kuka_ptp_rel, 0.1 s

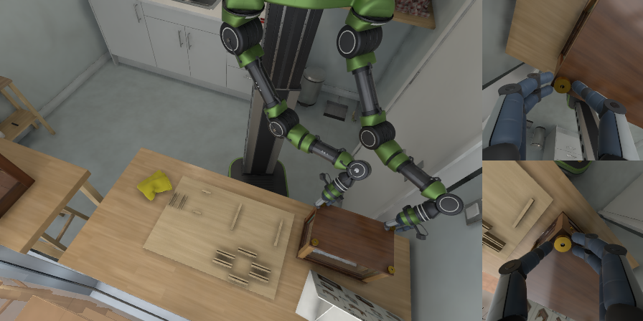R joints -45 39 62 -41 -110 -84, 549 146 1068, 0 -1 -100, -46 89 -1, 28, tips 0 -23 145, 12 22 147, -12 22 146. L joints 25 43 56 40 -111 78, 655 418 1068, 0 0 -100, 5 -100 0, 28, tips 0 23 145, 12 -22 147, -12 -22 147. Torso joints 786. Base. Camera 973 -274 2038, -55 7 -83, 3 100 6

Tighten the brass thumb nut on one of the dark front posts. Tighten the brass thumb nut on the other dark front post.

R: PTP_REL {A1 -0.02, A2 -2.31, A3 4.04, A4 0.57, A5 4.81, A6 -8.11}
R: GRIP(28.9)
L: PTP_REL {A1 0.16, A2 -2.18, A3 3.89, A4 0.31, A5 4.57, A6 8.18}
L: GRIP(29.1)
